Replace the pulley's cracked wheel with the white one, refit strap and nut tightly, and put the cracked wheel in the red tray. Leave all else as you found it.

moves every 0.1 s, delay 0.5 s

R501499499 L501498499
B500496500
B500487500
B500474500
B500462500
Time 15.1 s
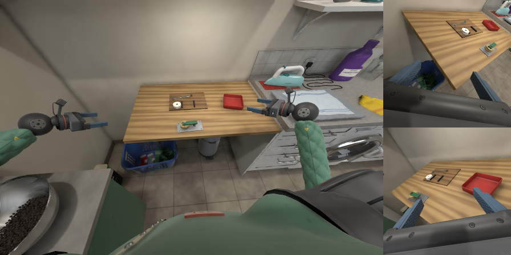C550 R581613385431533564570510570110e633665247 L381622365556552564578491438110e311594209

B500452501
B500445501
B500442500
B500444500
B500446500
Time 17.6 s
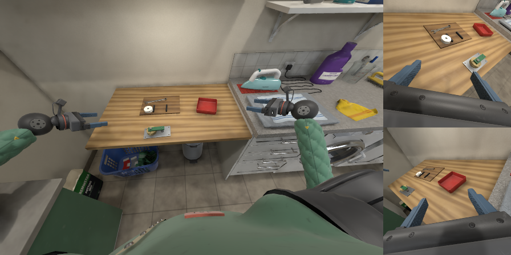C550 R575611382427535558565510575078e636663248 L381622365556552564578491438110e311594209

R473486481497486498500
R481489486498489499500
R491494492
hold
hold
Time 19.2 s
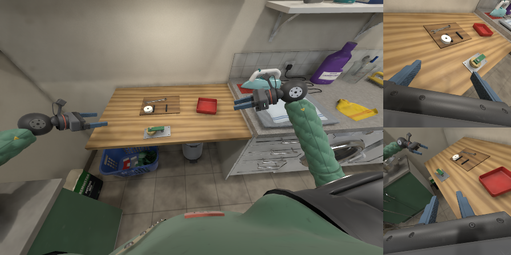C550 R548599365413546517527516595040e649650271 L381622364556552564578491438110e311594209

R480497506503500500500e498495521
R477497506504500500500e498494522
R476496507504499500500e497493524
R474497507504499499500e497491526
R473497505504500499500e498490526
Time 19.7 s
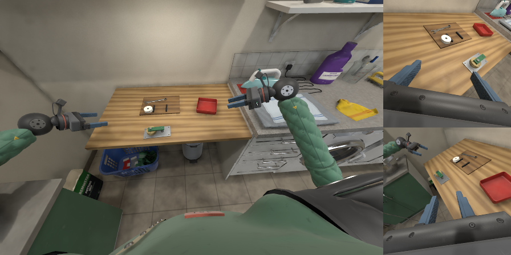C550 R540598368413547518526513596040e649649277 L381622364556552564578491438110e311594209

R471497505505500500500e497489527
R470497505505499500500e497489528
R470497504506499499500e497487529
R470498502506499499500e497485529
R471499501506499499500e498484528
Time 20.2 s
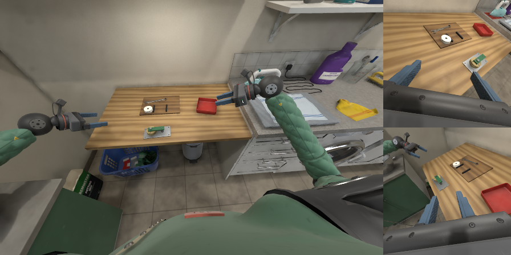C550 R526597372414547520525506597040e648645289 L381622364556552564578491438110e311594209

R472499501507499499500e498483527
R472499500507498499500e498481528
R473500498507498499500e498481526
R474502497507498499500e499481525
R477503496507498499500e500479523
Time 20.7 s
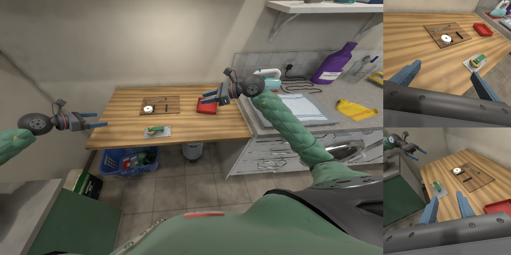C550 R509596374414546523524496597040e648637303 L381622364556552564578491438110e311593209

R479504495507498499500e500477523
R481504495507497499500e501478521
R483505494507497500500e500477520
R485506494507497500500e501477518
R487507493507497499500e501477517
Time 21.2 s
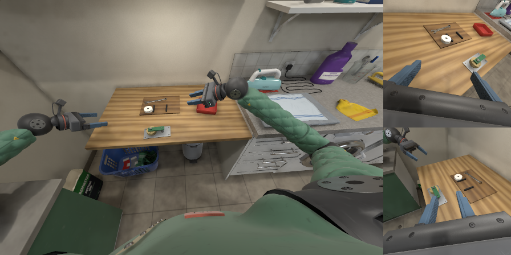C550 R494598374414545526520483596040e648627316 L382622364556552564578491438110e311593208

R490507493507497499500e501476515
R492508493506497499500e502476514
R494509493506497499500e502477512
R496508493506497499500e502480510
R498508493505497499500e502478510
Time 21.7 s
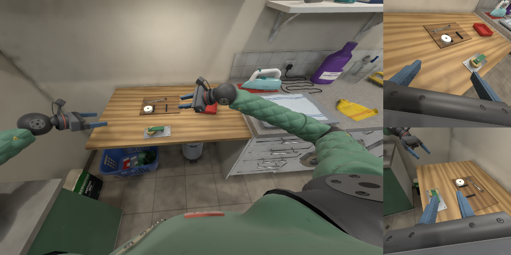C550 R484601371414542528516470594040e649614327 L382622364556552564578491438110e311593208

R499509493504497499500e503479509
R500508493504497500500e503481507
R501508493504497500500e502483506
R503508494504497499500e502483506
R503507494503497499500e502484505
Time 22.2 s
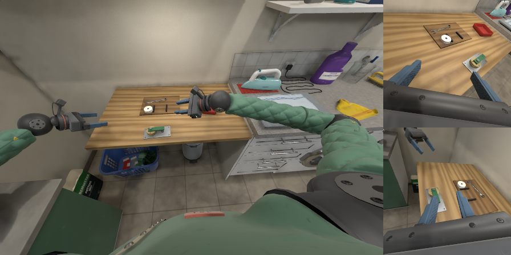C550 R479606368413540528510459590040e650602333 L382622364556552564578491438110e311593208

R504506494502497499500e502486504
R504505495502498499500e501487504
R503505495502498500500e501489504
R503504496502498500500e500491503
R504504497e500491503
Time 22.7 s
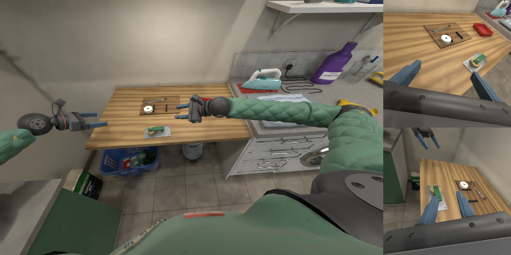C550 R479611365412539526505452587040e653592335 L382622364556552564578491438110e311593208

R503502497501499500500
R502501498
R502500498
hold
R501499499
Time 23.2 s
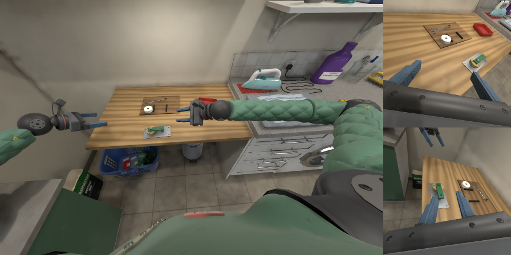C550 R481614363411539524501448586040e654586336 L382622364556552564578491438110e311593208

hold
hold
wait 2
R502498498
R503498498
hold
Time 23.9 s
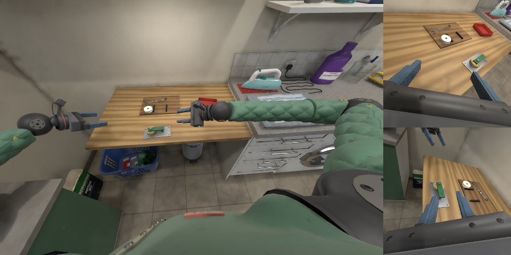C550 R481615362411539524500448585040e655584336 L382622364556552564578491438110e311593208

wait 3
L502498499
L503498499500501501500
L505499500501502501500
L506500500501502502500e502507508
L507500500501503503500e501505510
L509500500502504503500e502507511
L511500501502505503500e502508512
